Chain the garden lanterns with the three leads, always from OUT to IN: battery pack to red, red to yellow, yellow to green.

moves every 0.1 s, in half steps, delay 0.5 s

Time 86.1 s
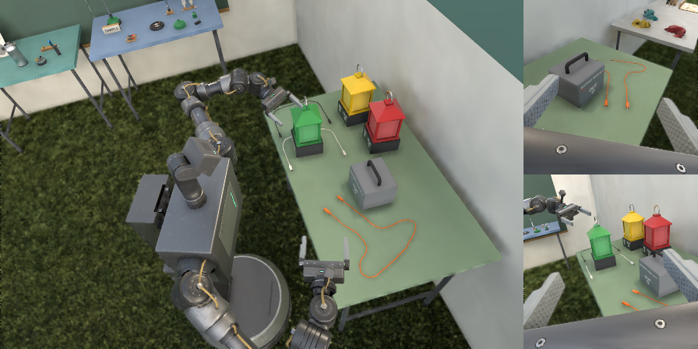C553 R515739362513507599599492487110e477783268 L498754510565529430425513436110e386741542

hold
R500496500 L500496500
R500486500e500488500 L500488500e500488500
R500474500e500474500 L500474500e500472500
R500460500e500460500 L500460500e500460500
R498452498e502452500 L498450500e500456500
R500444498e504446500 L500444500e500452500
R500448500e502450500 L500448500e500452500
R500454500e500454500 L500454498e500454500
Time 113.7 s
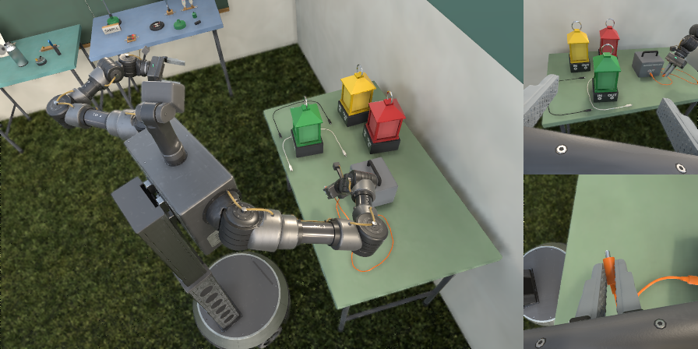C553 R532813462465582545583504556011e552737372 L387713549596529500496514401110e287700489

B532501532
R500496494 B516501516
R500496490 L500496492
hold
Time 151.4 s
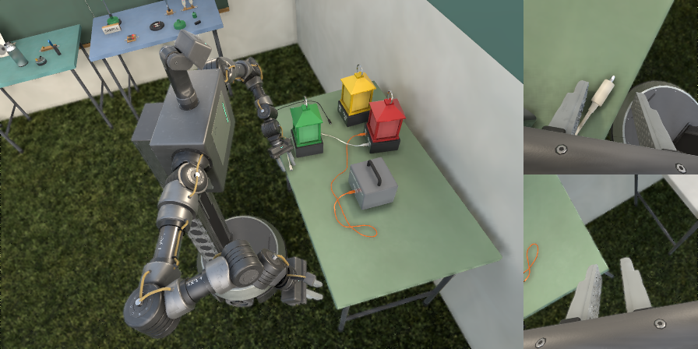C553 R507742324562579497492502400023e409695302 L489840506532579447414500448049e449759599

L500500500500500500460
L500500500500500500460
L500500500500500500466
hold
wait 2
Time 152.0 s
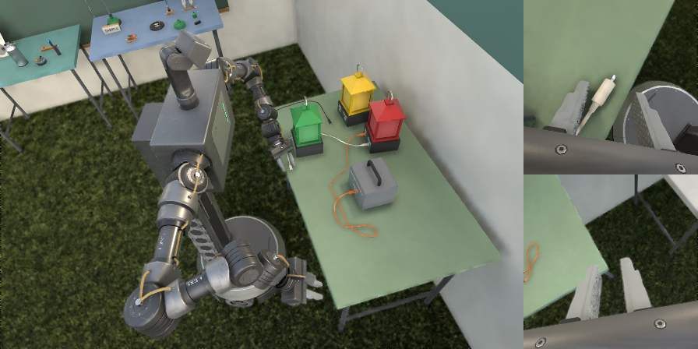C553 R507742324562579497492502400023e409695302 L489840506532579447414500448034e449759599

hold
L500480500
L498460504500498500500
L496444528500490500500
L488442556502482500500
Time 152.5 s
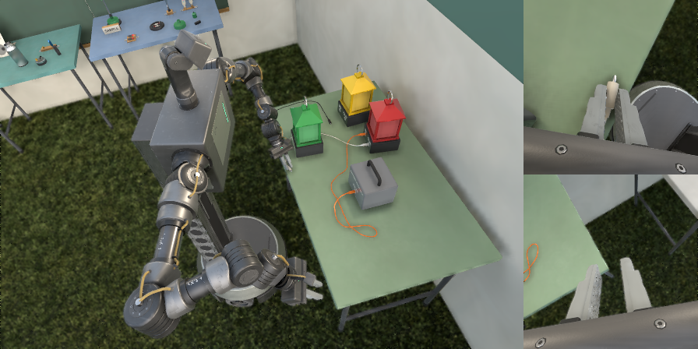C553 R507742324562579497492502400023e409695302 L489840507532579447414500448012e449759599

L484448584502474498500
L482456600504468496500
L480462610504464496500
L480462610504464498500
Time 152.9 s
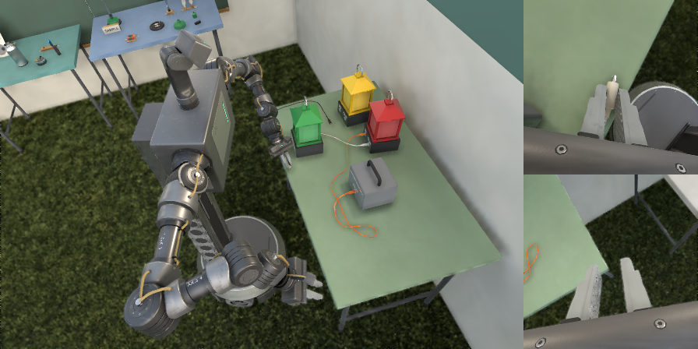C553 R507743323562579497492502400023e409695302 L489832510534579449417500445012e448755602

L482464608504464498500
L486464610504466496500
L498472612504470496500
L516480612502476498500
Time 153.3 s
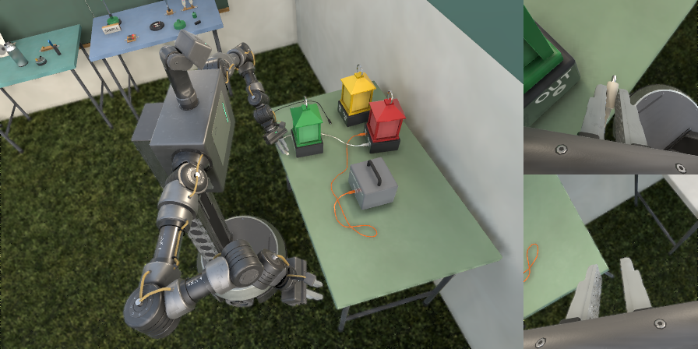C553 R507742324562579497492502400023e409695302 L485823530545580460431503428012e439740612

L540492604500480500500
L562500594498482502500
L582510578498478502500
L594516564498472500500
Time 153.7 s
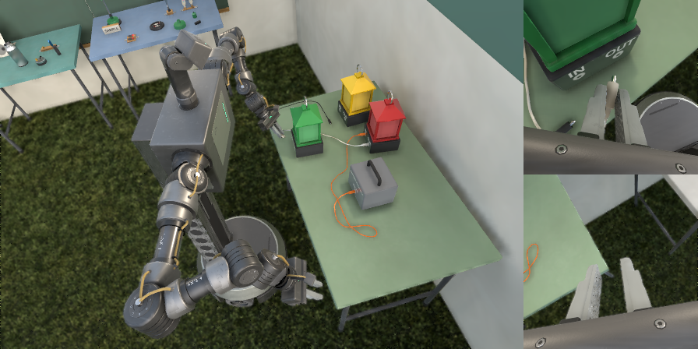C553 R507742323562579497492502400023e409695302 L483817549554579471446506416012e434722619

L600520550498466500500
L604520544498462500500
L606522538498462500500
L608524538498462500500e538564480
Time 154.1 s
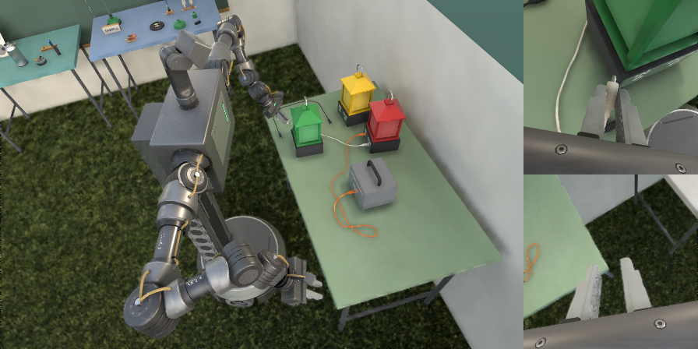C553 R507742324562579497492502400023e409695302 L494816568557579478458505409012e435713620

L606522538498462500500e546560476
L606520538498460500500
L602522538498460500500
L598522538498464500500
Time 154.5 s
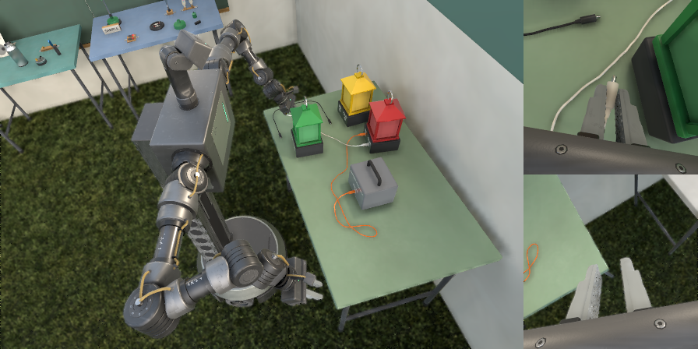C553 R507742324562579497492502400023e409695302 L518821578561579493485503401012e439723618

L584524532500470500500
L566526524500480500500
L544530514500488500500
L528528508
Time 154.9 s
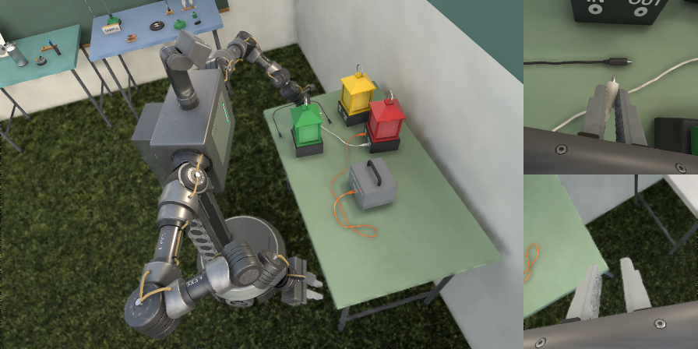C553 R507742324562579497492502400023e409695302 L539826585561579508512500401012e449736612

L512518504
L504506502
hold
hold
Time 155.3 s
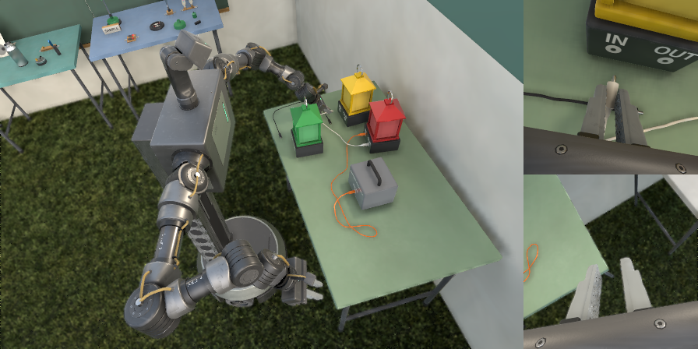C553 R507743324562579497492502400023e409695302 L551831590559579515524500403012e458745605

L510496506
L522494512500502498500
L526494512
L520498510
L516500504
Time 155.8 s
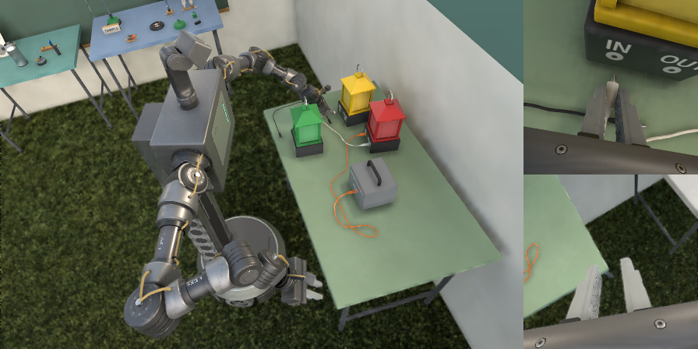C553 R507742324562579497492502400023e409695302 L552833590559579515525500403012e459747603

L516500504
L516500504
L518500504
L522502504
